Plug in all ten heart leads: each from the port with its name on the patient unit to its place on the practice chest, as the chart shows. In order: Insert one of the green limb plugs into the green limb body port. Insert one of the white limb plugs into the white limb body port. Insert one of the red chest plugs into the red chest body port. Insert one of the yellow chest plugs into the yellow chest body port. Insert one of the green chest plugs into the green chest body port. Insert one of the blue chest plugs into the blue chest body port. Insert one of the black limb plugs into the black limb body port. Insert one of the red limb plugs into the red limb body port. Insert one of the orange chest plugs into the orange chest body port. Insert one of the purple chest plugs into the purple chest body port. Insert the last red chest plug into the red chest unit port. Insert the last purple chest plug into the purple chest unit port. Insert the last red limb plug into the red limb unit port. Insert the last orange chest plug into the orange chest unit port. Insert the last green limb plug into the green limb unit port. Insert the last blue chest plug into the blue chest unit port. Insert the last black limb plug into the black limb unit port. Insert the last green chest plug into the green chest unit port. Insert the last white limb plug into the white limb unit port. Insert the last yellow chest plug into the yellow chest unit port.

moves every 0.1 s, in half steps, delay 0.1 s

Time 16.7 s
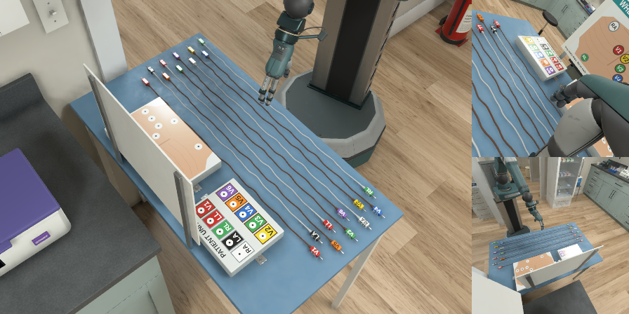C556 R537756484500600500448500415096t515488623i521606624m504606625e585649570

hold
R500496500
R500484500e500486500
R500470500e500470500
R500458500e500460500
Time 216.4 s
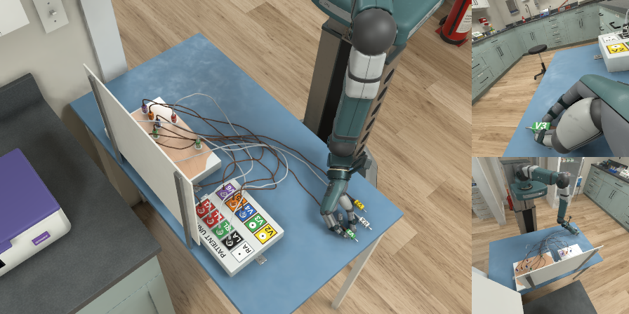C556 R583794391550556433418506444003t515533624i516559626m506544574e581678454

Rt501508498i501492498m500500497
Rm500500497
Rm500500497
Rm500500497
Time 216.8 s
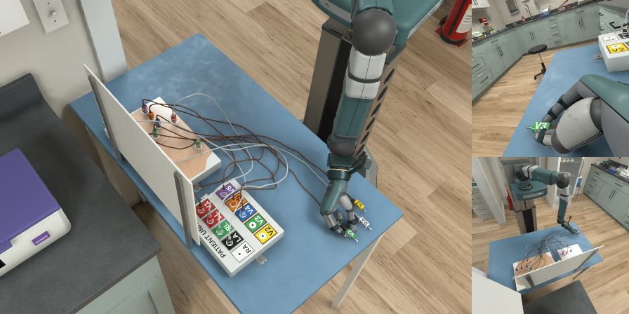C556 R583794391550556433418506444002t516534624i516557625m507544570e581678454

R500498500
R499478502502498504500t500506498i501494498m500500497
R495454504502496508500m500500497
R483426509503494518500i500495498
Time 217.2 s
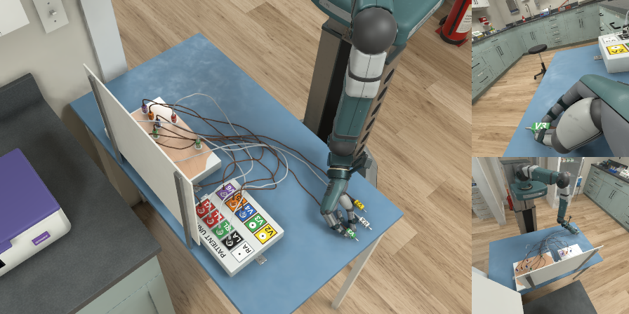C556 R583792391549557434418505443002t516534624i516557626m507544567e581676454

R471410510507490527500i501495498m500501498
R449416507512484542500t501507498i501494498
R428432504516480556500t501510497i502490497
R416446504520476561500t501508498i501492497m500500499
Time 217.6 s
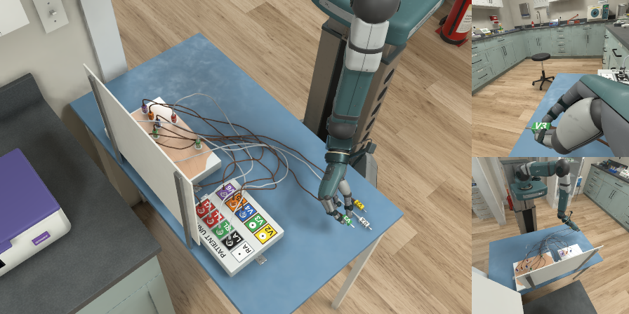C556 R573774393538573443425488435002t515534624i516558625m507545564e575652460

R414458507523476560500
R415464510523474560500m500500499
R414468512524474558500t501510497i501491497
R415472515525472556500t501512497i502490497
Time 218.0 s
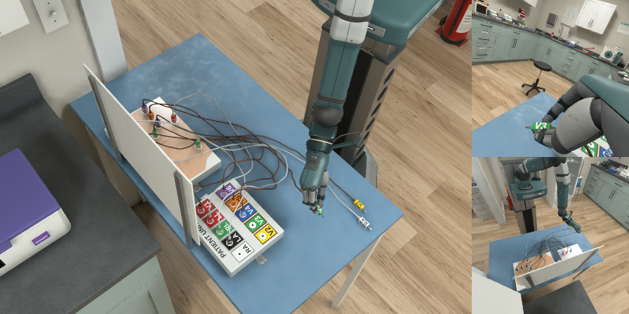C556 R556766395512590459445472421002t516534624i516557625m507545564e569643465

R416474516527472556500t501514496i502488496m500500499
R417480514528470554500t501515495i502486495
R419486510530468552500t501516495i502484494
R428502497528466551500
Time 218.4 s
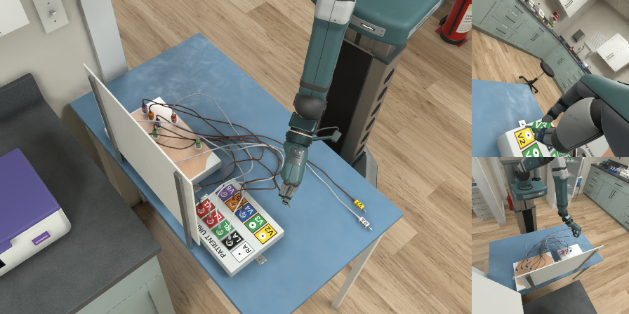C556 R535761399476595478481473406001t516535624i516557625m507545563e562637472

R437520481527464549500t501514495i502485494
R454550468523468539500t501513495i502487495
R472570460518474529500t501512496i502488496
R487568471510484515500t501511496i502489496
